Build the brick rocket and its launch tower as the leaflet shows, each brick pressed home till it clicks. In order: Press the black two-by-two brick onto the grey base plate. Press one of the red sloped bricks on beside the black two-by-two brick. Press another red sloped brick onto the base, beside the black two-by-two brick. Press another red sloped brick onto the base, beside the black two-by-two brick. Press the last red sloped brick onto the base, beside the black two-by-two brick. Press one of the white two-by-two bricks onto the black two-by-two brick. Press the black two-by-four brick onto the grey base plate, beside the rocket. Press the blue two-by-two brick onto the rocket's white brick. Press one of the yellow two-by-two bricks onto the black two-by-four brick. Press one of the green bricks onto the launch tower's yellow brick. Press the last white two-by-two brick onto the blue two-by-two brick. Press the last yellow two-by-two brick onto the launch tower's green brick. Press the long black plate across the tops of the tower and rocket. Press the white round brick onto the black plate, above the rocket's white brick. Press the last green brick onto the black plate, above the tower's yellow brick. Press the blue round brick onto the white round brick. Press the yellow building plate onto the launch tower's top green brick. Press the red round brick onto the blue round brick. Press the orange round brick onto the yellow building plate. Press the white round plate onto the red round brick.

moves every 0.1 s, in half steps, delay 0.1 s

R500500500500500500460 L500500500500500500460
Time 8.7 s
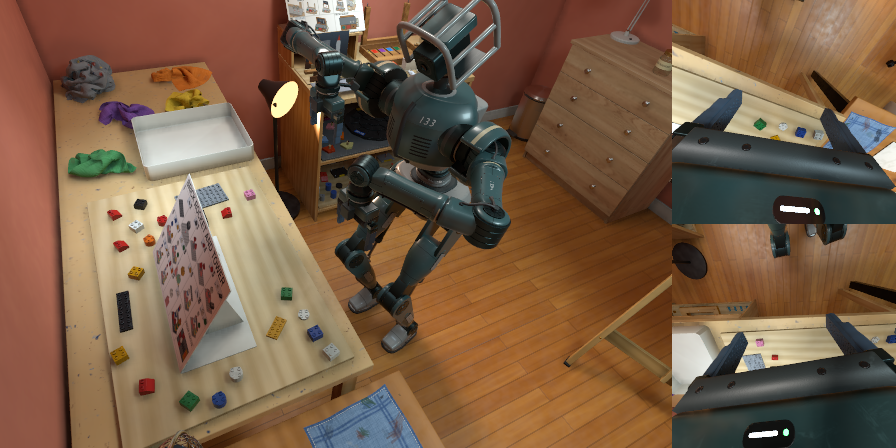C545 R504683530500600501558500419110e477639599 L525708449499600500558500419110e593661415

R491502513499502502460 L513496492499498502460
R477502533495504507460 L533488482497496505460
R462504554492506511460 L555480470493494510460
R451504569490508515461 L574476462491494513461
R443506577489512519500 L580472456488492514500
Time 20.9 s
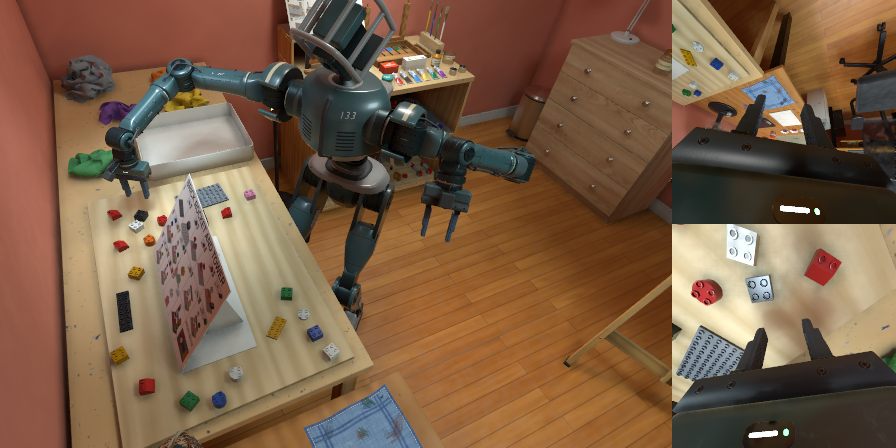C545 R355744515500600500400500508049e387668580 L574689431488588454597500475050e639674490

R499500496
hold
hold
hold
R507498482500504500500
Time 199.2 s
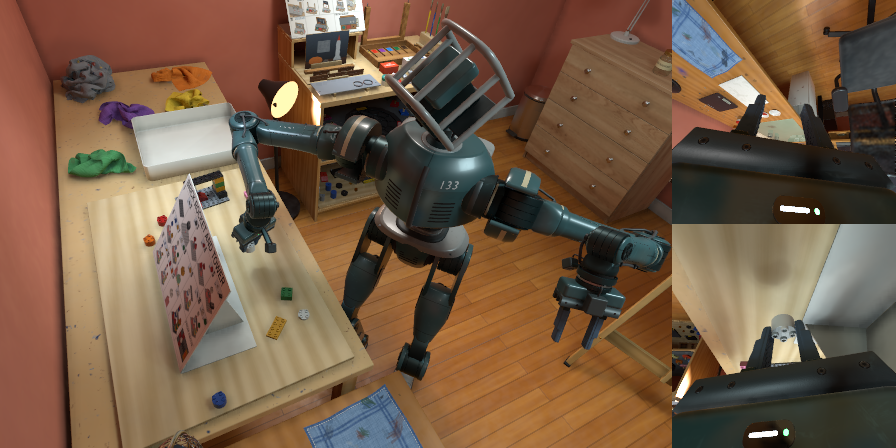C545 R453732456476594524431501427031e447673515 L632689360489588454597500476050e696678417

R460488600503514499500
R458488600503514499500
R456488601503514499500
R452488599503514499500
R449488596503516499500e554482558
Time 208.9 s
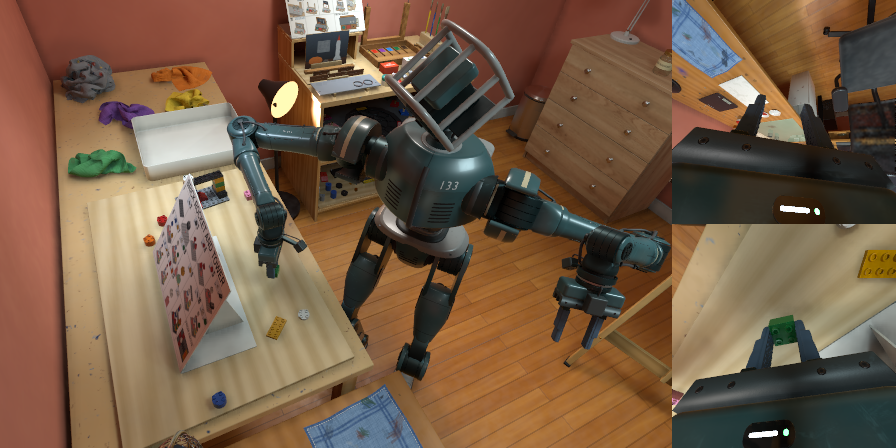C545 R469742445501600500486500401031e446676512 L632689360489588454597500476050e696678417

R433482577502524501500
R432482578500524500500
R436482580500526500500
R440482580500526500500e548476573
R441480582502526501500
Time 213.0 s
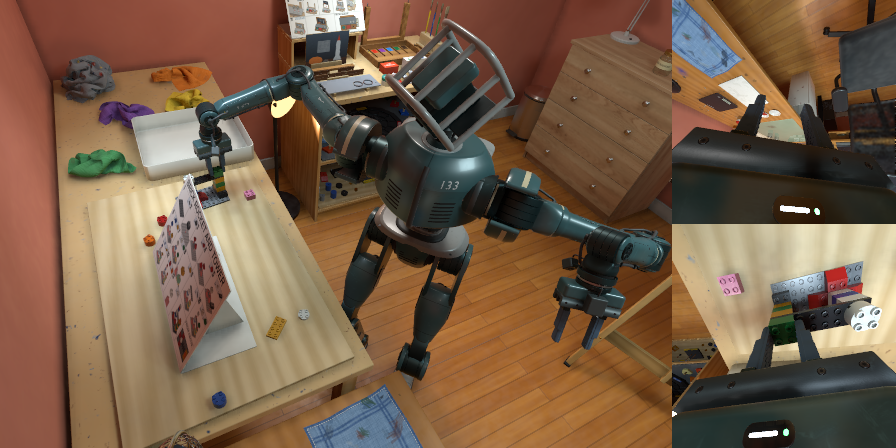C545 R416731536501600501416502445031e483658561 L632689360489588454597500476050e696678417

hold
R500502500500500500512
R500500500
hold
hold
R500486500e502502501
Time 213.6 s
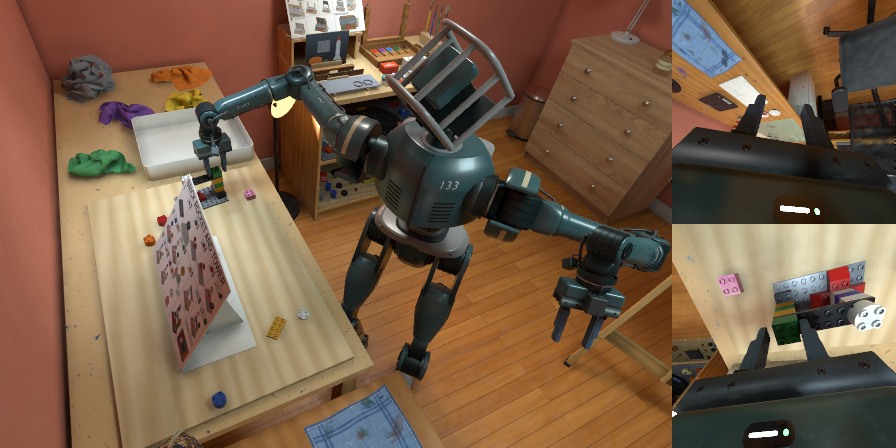C545 R416731536501600501416502445043e483658561 L632689360489588454597500476050e696678417

R500462500e506496502
R507458481498508499507e507492503
R517476447493520501500e504494501
R526498418491524501500e500500500
R531506405491522501500e494504498
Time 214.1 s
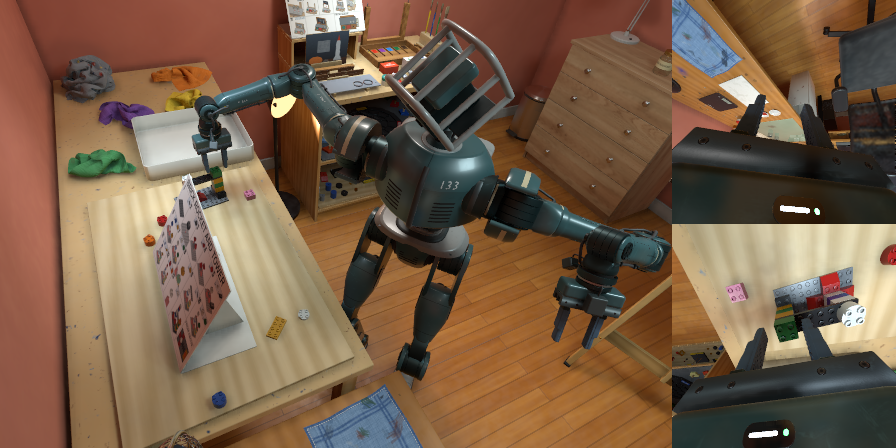C545 R418725531501600499413500452050e485657561 L632689360489588454597500476050e696678417

R536508400493520501500e491506496
R537510401493518501500
R537512401492518499500
R539514402492518499500
R541514402493518501500
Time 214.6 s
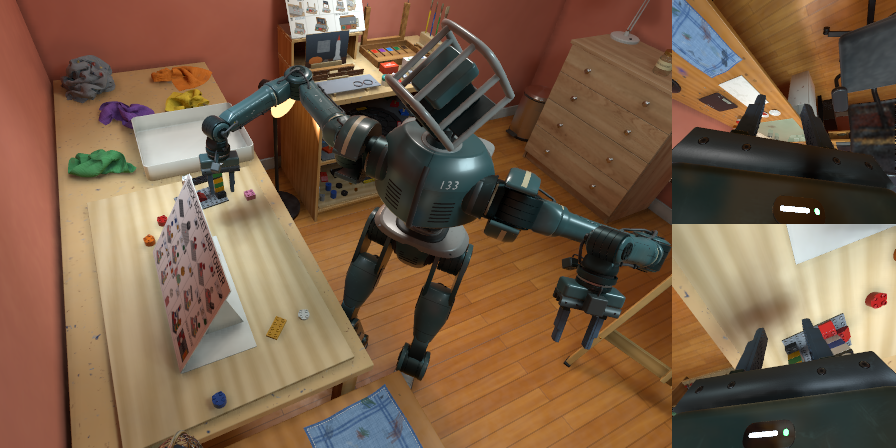C545 R427727504499600492405497469050e481658559 L632689360489588454597500476050e696678417

R541512402493518501500e463512474
R541512402493516501500e458518470
R541514402493516501500
R543516403491518501500
R543516403491518501500
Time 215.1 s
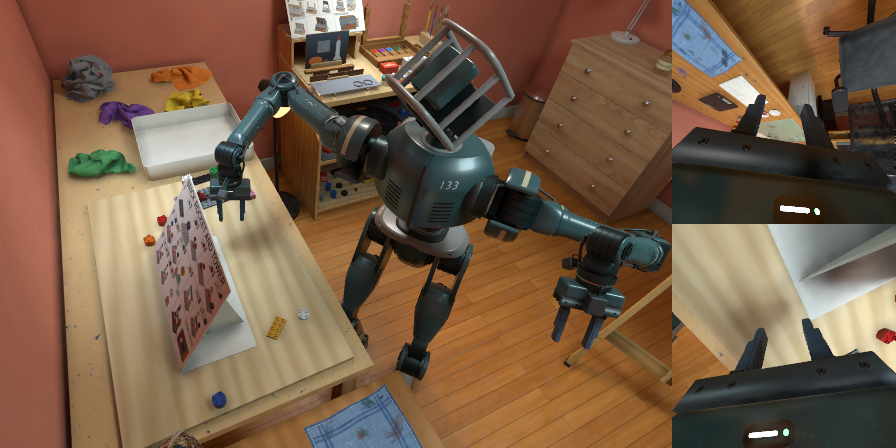C545 R438731477496599486401494485050e470661552 L632689360489588454597500476050e696678417

R543514403493518501500
R542514405493520501500
R544516406491520501500
R545516404491520501500
R543516403490520503500
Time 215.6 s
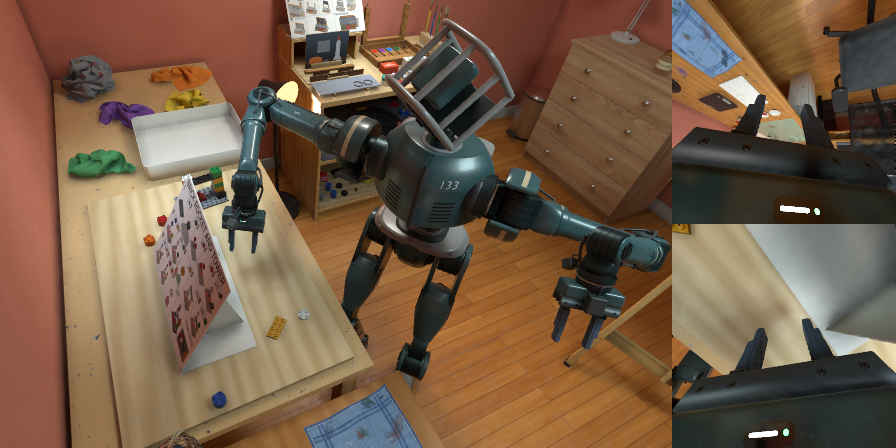C545 R450735451492598480400492503050e456666535 L632689360489588454597500476050e696678417

R540514404490520503500
R540514404490522503500
R539516403490524503500
R535516402490524503500e483532392
R532514399488526504500e492530389
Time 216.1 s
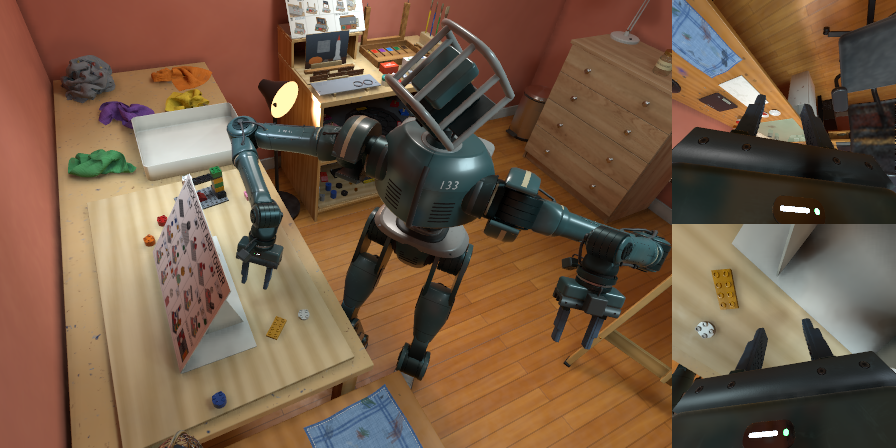C545 R462739424485596475403491524050e445676509 L632689360489588454597500476050e696678417

R527512399487526506500e502530391
R521512399488528504500e511526392
R511510397488530504500
R498506396487530506500
R485504397485530505500
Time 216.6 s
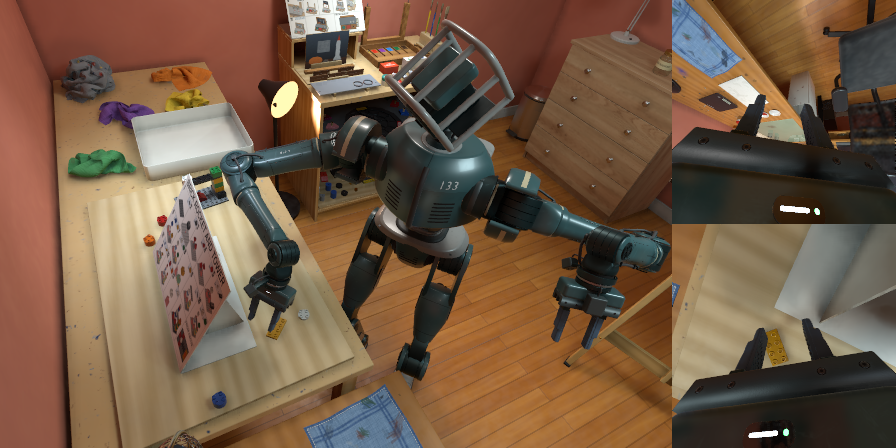C545 R468743396474592470413491549050e447684478 L632689360489588454597500476050e696678417

R472502398485530505500
R457498403486530507500
R446496409486528507500
R438494417485524505500
R437494425485520505500
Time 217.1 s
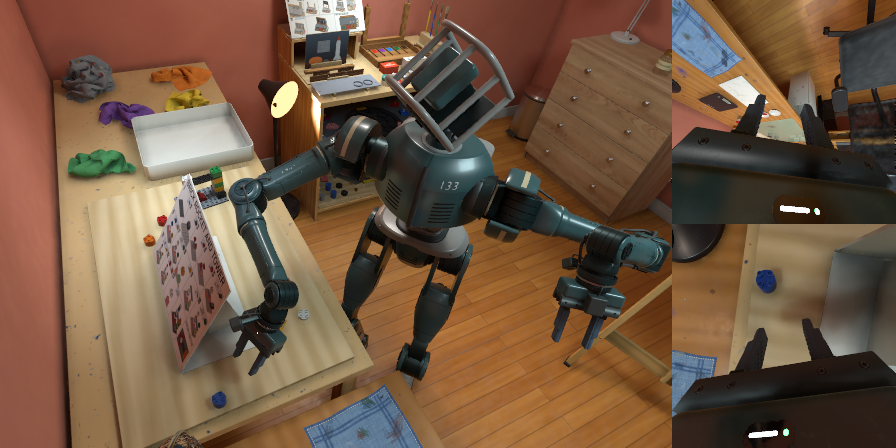C545 R459744369460586469431494572050e456688457 L632689360489588454597500476050e696678417

R447496438488516504500
R462498450490512504500
R478500470492508503500
R488500487
hold
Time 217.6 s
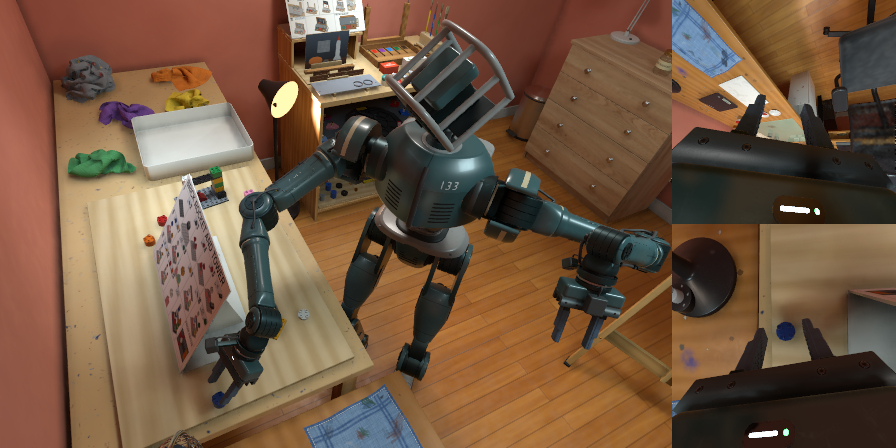C545 R448743354453581466442500581050e464689446 L632689360489588454597500476050e696678417

hold
hold
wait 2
R499502502
hold
hold
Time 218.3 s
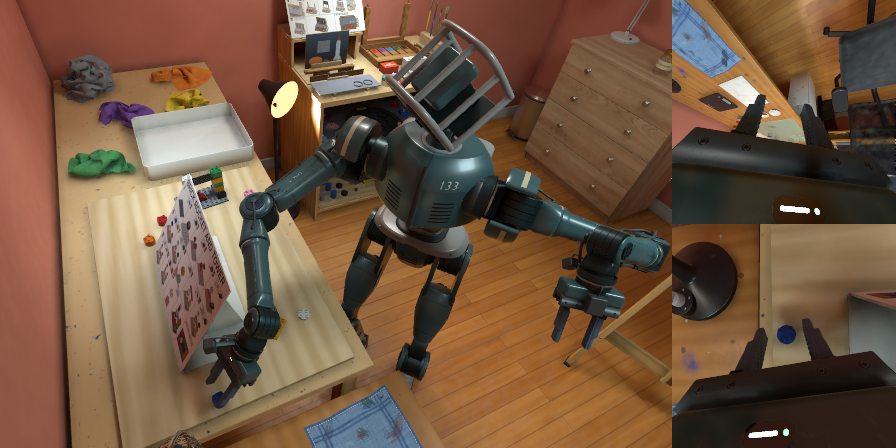C545 R447743353452581466442500581050e464689446 L632689360489588454597500476050e696678417

hold
R501518498
R501536496499500502495
R501542498
R500536500500500500492
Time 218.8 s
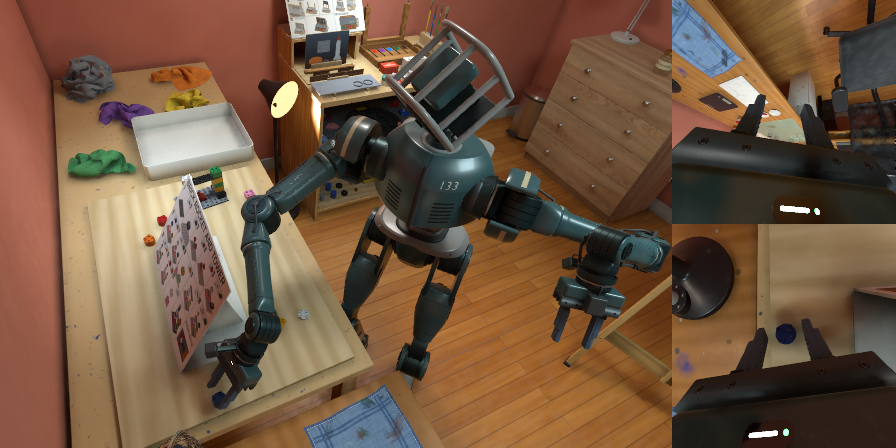C545 R448748353452581466442500581045e465691445 L632689360489588454597500476050e696678417

R500524500
R502514501
R500506500
R500502500
hold
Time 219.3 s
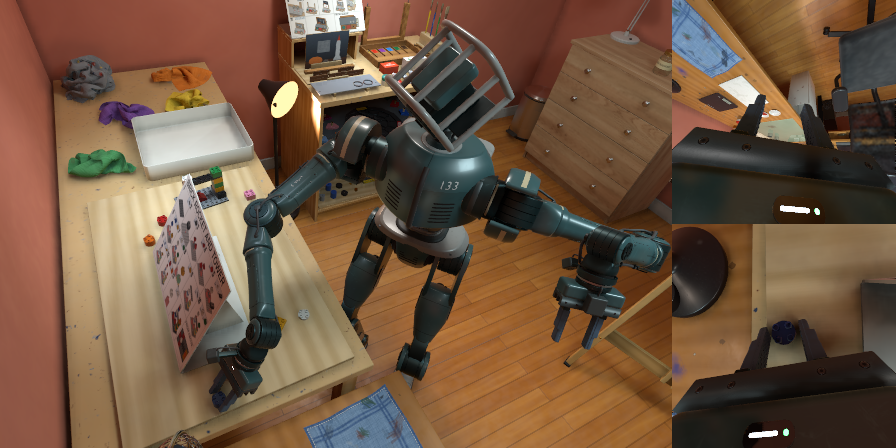C545 R448753353452581466442500581041e466693445 L632689360489588454597500476050e696678417

R500500500500500500460
hold
R500500500
hold
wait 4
R504478506
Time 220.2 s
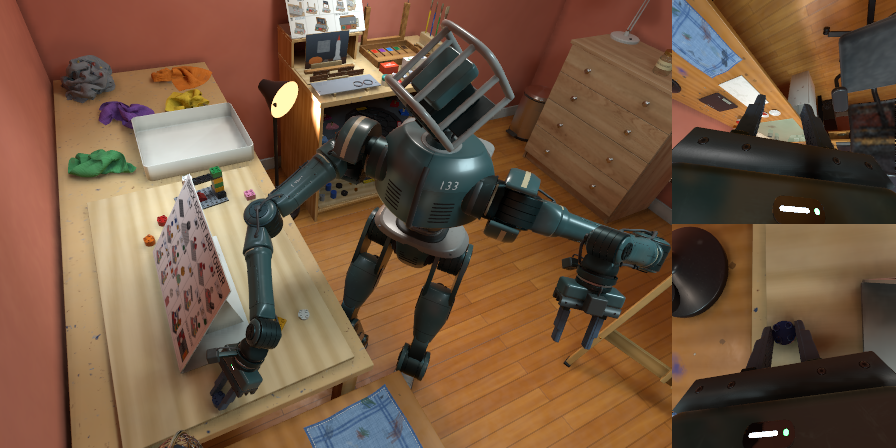C545 R448753353452581466442500581030e466693445 L632689360489588454597500476050e696678417

R513456516
R535452537e468478530
R555464561e464482542
R565476573
R566484578
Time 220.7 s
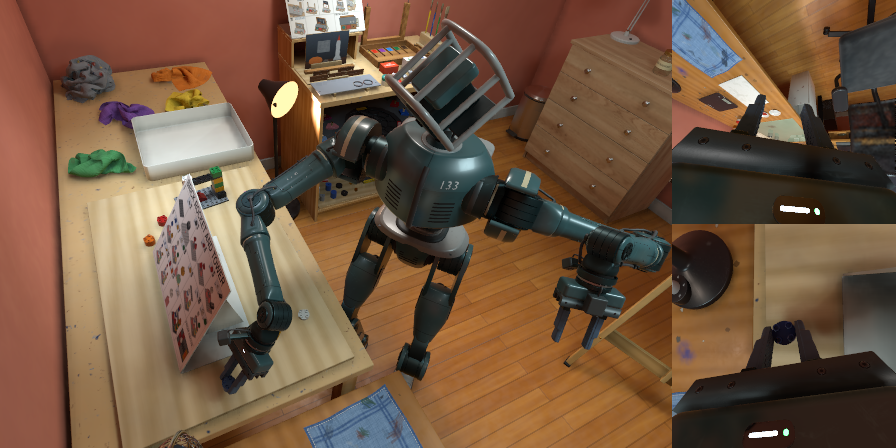C545 R455744361452580465442500581030e460689451 L632689360489588454597500476050e696678417

R564488583
R558488586
R548488590
R541488596
R534488599e477494551
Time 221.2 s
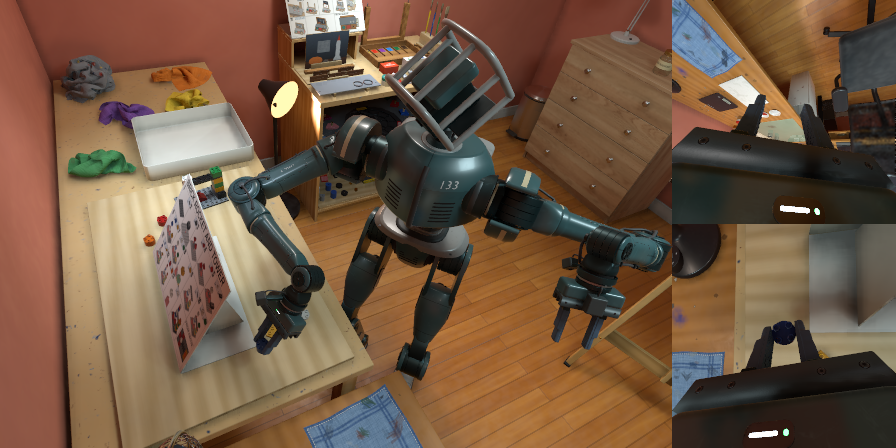C545 R471739384452581465442500581030e453690463 L632689360489588454597500476050e696678418

R525488598e479492554
R520490596e480490555
R516496588
R512506567
R508514544
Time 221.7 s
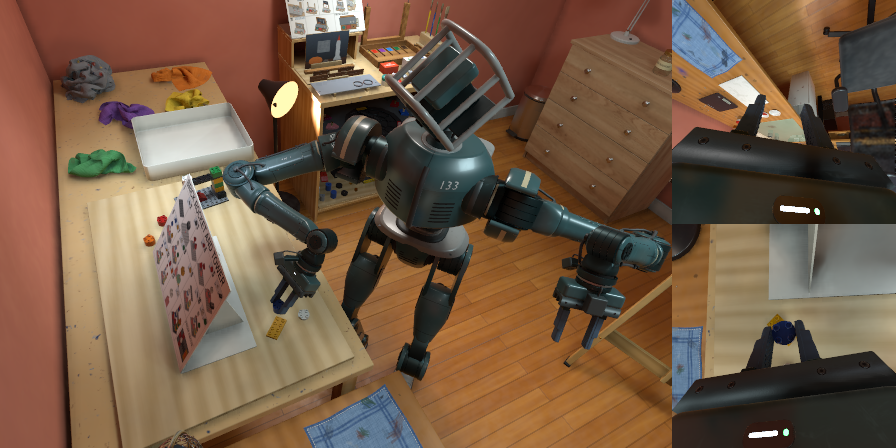C545 R478736410452581465442500581030e448688478 L632689360489588454597500476050e696678417

R504510521
hold
hold
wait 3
R501500498
hold
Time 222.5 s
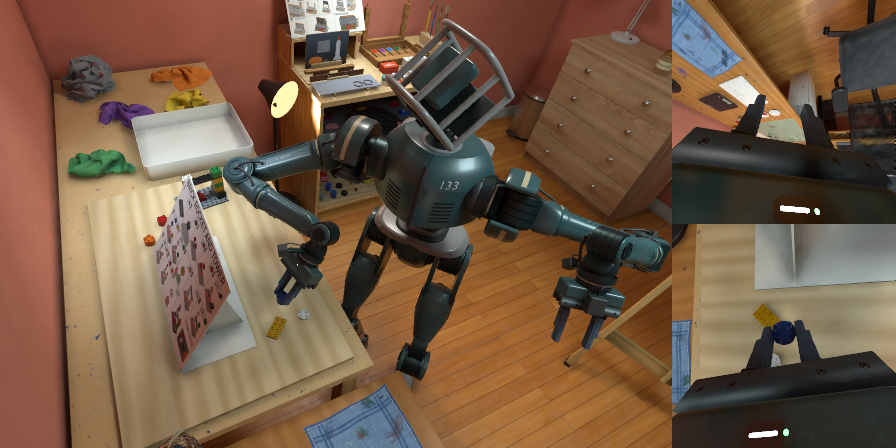C545 R479738416452581466442500581030e447689482 L632689360489588454597500476050e696678417

hold
hold
B500498499
B499494495
B499488490
B498481484
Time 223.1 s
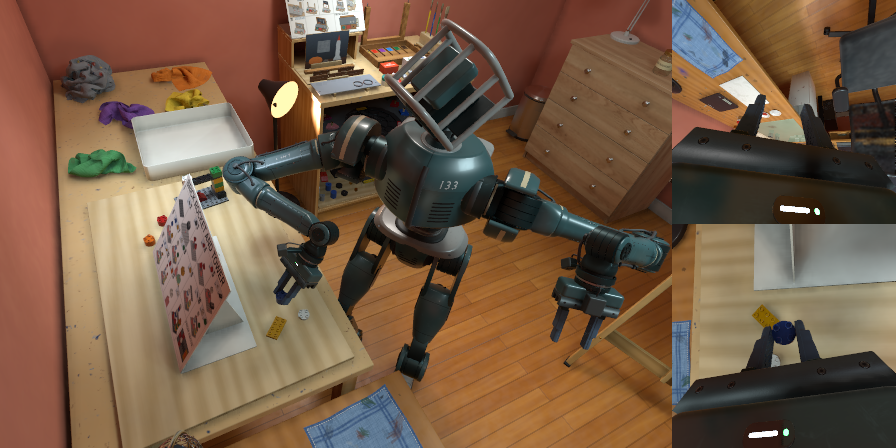C545 R478738417452581466442500582030e447689483 L631689361488588454597500476050e695678417

B498475480
B498471476
B497469474
B497467472
B497466471
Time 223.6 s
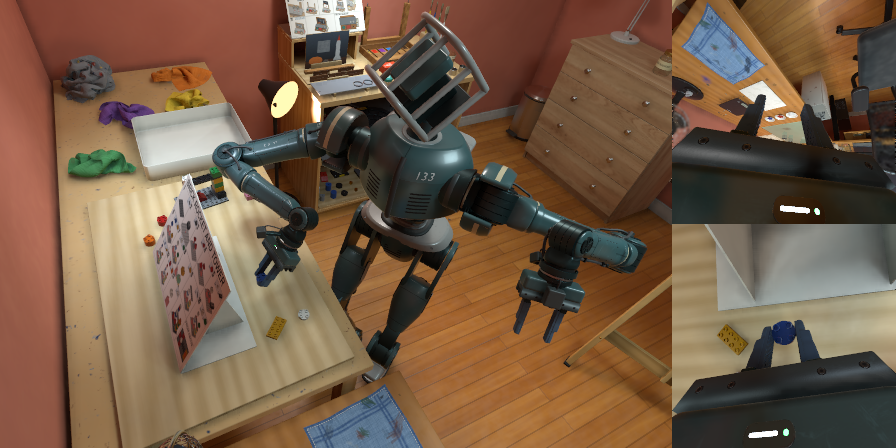C545 R462738432449581470449500586030e436689501 L610689364485588455595500468050e678678416

B497466472
B497468474
B497472476
B497477480
B498481484
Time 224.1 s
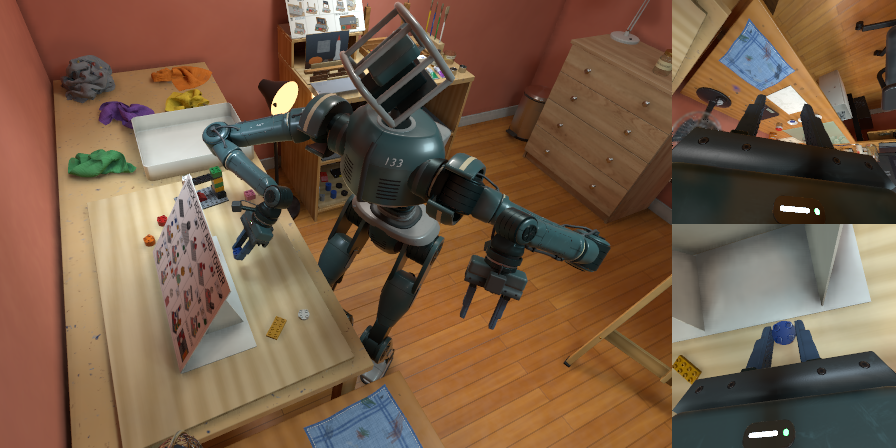C545 R443738455447581475458500591030e425689526 L583689372481588457591500459050e657678416

B499487489
B500493494
hold
hold
hold
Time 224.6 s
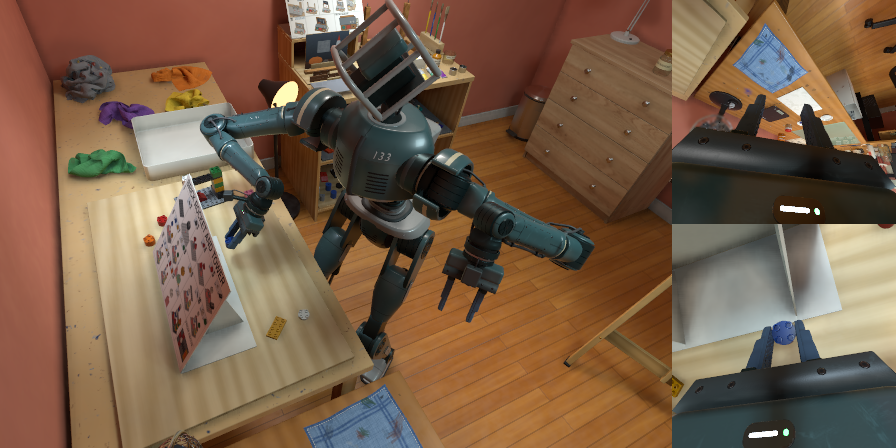C545 R438738463446581477461500592030e421689535 L575689375479588457590500455050e649678417

hold
R497500504
R481500517
R462500537500500498500
R445496556500498498500
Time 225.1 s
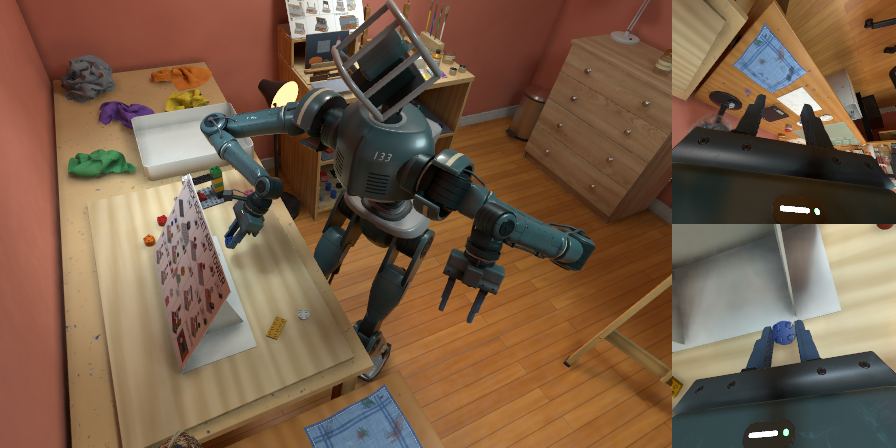C545 R436738464446581477461500592030e421688537 L575689375479588457590500455050e649678417

R435492569500496498500
R429488576500494498500
R431482576500494498500
R437474577500492498500
R442464576500490498500
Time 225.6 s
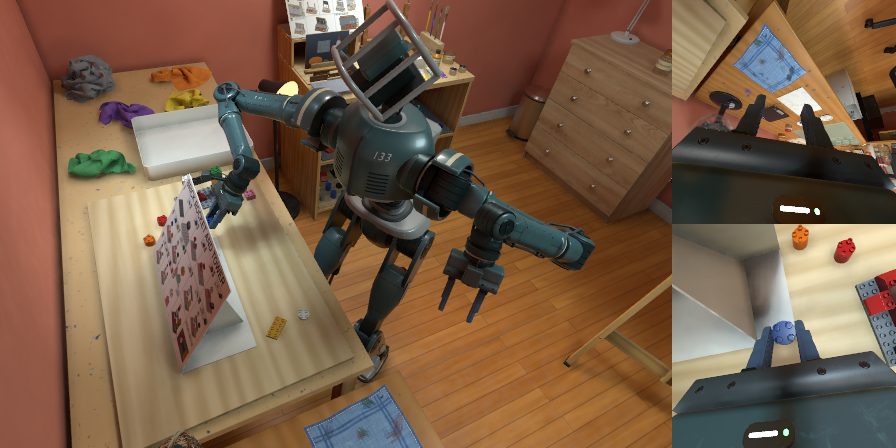C545 R419735482448582476458500591030e428676567 L575689375479588457589500455050e649678417

R447456577500488500500
R453452580500488500500
R457454582500488500500e586462572
R456460586500490502500e586470560
R457472582500494502500e574474546
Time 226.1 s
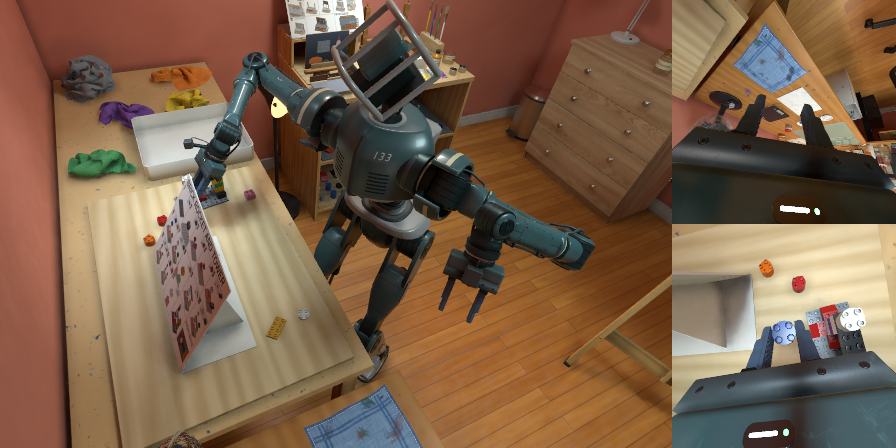C545 R405724504452583470448501586030e449662591 L575689375479588457589500455050e649678417

R458480574500496502500e558478531
R464490559
R475500543502500502500
R486512522
R497518506
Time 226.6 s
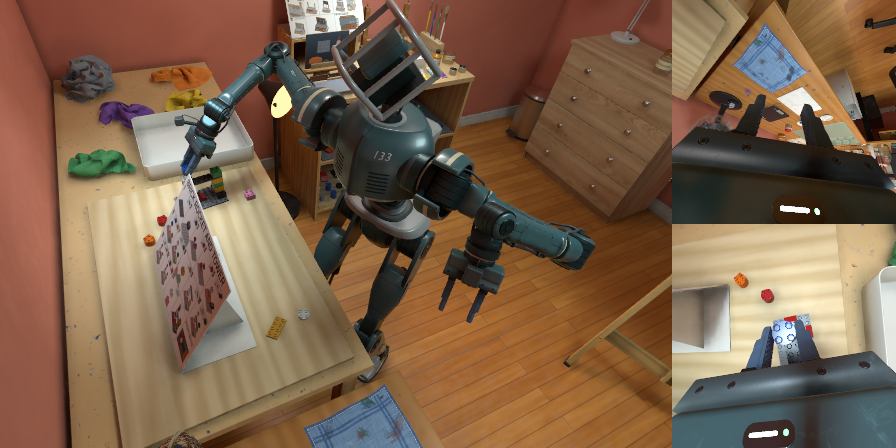C545 R395719522452582468446500584030e463657599 L575689375479588457590500455050e649678417

R500514500
hold
hold
hold
R499500494498498500500
R495502491
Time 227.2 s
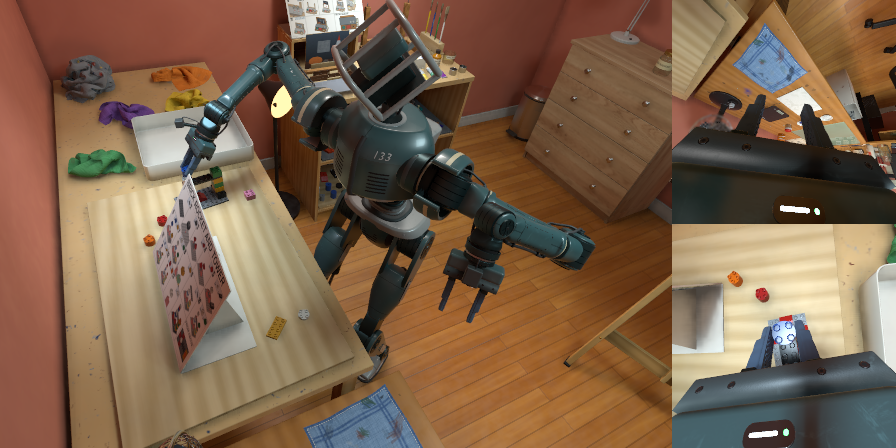C545 R394722523451582469446500584030e463657599 L575689375479588457590500455050e650678417

R497506495
R498508500
R500508500
R500508500
R500510500
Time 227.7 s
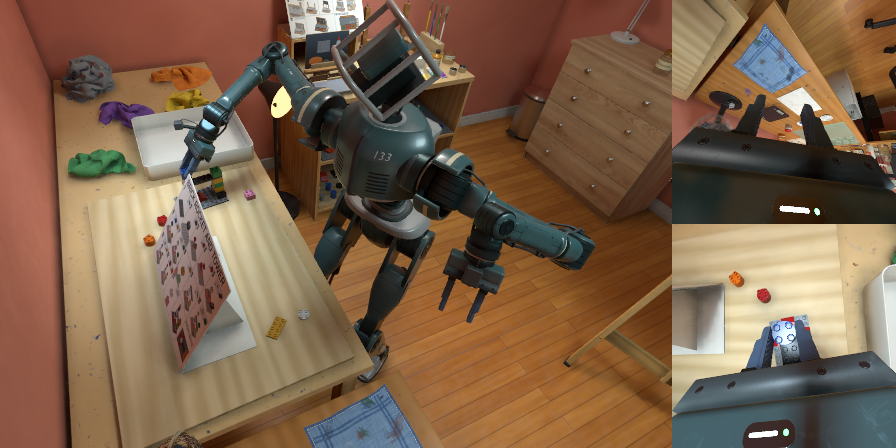C545 R394723522452581468445500584030e461657599 L575689375479588457590500455050e650678417

R500512500
R500514500
R502516500503500496500
hold
hold
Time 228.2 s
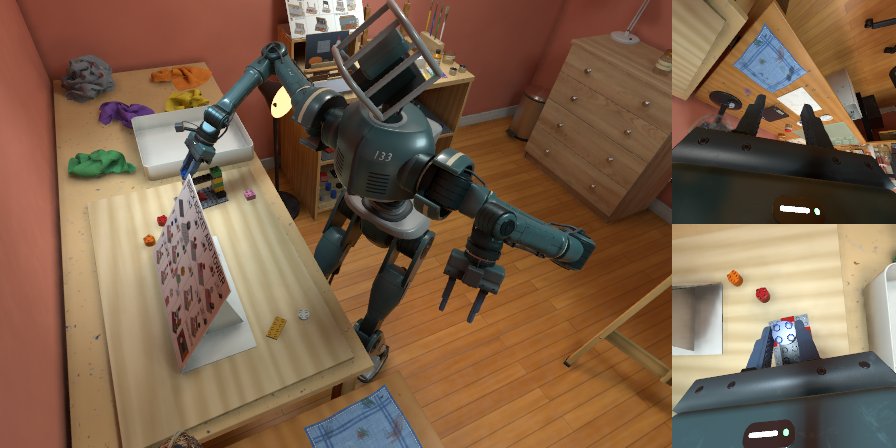C545 R394725522451581468445500584030e461658598 L575689375479588457590500455050e650678417

R502504500500500498500
R500498500500500500500
hold
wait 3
R502496498
hold
